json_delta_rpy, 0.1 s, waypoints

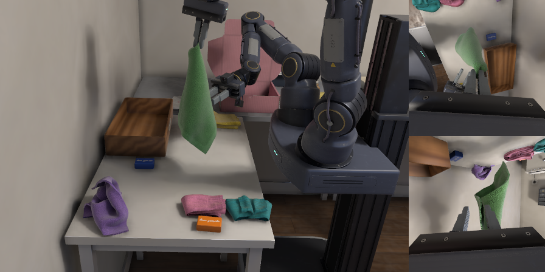R 390 -44 965, 65 73 -20, -75 67 0, 31. L 431 59 1162, 15 -9 -98, 95 -26 17, 4. Base. Camera 440 1113 1371, -3 -91 -42, -100 2 3

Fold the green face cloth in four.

{"right": {"position": {"x": 17.4, "y": 17.8, "z": 20.1}, "rotation": {"roll": -0.1, "pitch": 0.4, "yaw": 1.4}, "grip": 0.28}, "left": {"position": {"x": 0.0, "y": 0.1, "z": -0.2}, "rotation": {"roll": 0.0, "pitch": 0.0, "yaw": -0.7}, "grip": 0.00}, "base": {"forward": -0.1, "left": 0.3, "turn_left": 0.0}}
